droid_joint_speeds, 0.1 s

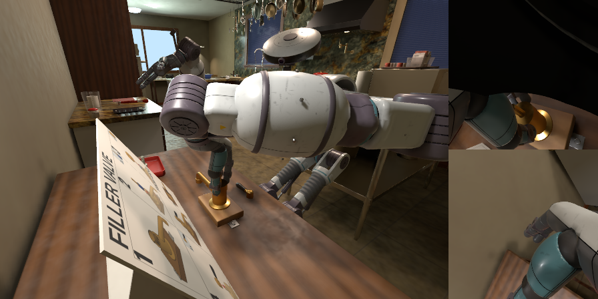R joints 105 53 -29 123 58 -95 139, 752 -230 333, 62 69 -37, 54 -72 -44, 119, tips 21 -14 152, 30 130 154, 6 130 155. L joints 137 58 -94 86 133 -101 -97, 694 342 87, 0 -2 -100, 65 76 -1, 35, tips 22 -31 153, 34 -86 154, 8 -86 154. Torso joints 272. Camera 886 757 375, -41 -82 -39, -89 45 -1

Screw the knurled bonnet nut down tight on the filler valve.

[-0.01, 0.00, 0.00, 0.02, 0.00, 0.00, 0.01, 0.00, 0.000, 0.000, 0.000, 0.000, 0.000, 0.000, 0.000, 0.000, 0.000, 0.06, -0.25, -0.13, -0.04, -0.24, -0.60, -1.18, 0.83, 0.000, 0.000, 0.000, 0.000, 0.000, 0.000, 0.000, 0.000, 0.000, 0.008]
